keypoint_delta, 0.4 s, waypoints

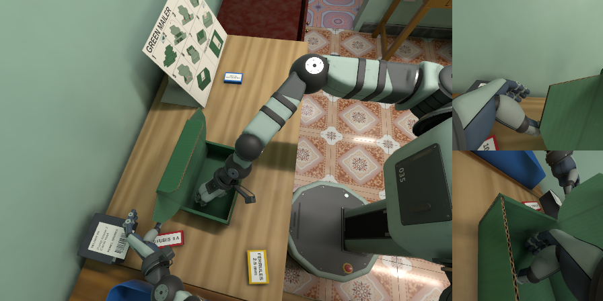R -92 695 132, 0 100 -1, -92 -1 -38, 50, tips 12 7 105, 17 70 106, 3 70 105, -11 71 103. L -259 588 69, 1 41 91, 99 11 -6, 66, tips 12 0 105, 18 -78 105, 4 -79 105, -10 -78 102. Base. Camera 1510, -7 92 40, 100 7 0

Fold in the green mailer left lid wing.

R502512501505500502496500498t502502501i501501500m500503501r500501500 L534501496507498493539507503t500492500i500510500m500508500r500510500 B500500500
